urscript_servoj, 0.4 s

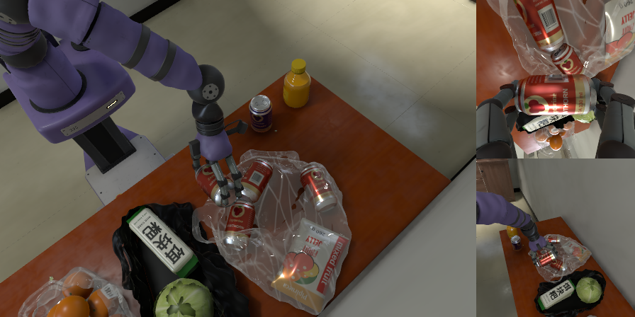R joints -7 43 29 101 -60 50 76, 578 162 883, 29 -28 -91, 95 -2 31, 109, tips 18 -62 148, 18 62 147, -18 62 147, -18 -62 147. Torso joints 531. Camera 922 28 1629, -42 25 -87, 64 76 -9
servoj([-0.1224, 0.7436, 0.4989, 1.7686, -1.0497, 0.8673, 1.3308])
rq_move(36)
set_thumb([0.018, -0.062, 0.148])
set_index([0.018, 0.062, 0.147])
set_middle([-0.018, 0.062, 0.147])
set_ring([-0.018, -0.062, 0.147])
set_torso([0.531])

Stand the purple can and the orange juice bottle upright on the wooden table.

servoj([-0.2829, 0.8938, 0.4201, 1.5228, -1.0857, 1.1627, 1.1794])
rq_move(65)
set_thumb([0.018, -0.029, 0.148])
set_index([0.018, 0.009, 0.143])
set_middle([-0.018, 0.009, 0.143])
set_ring([-0.018, -0.008, 0.142])
